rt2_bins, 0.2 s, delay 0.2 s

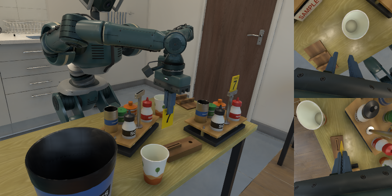R 599 -122 880, 0 0 -100, -99 14 0, 2. L 382 159 862, 0 0 -100, -83 -56 0, 29. Base. Camera 941 -614 1155, -62 69 -37, 73 68 5

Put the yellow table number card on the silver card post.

0 101 125 158 128 128 155 255 128 128 128 128 128 128 188 128 128 128
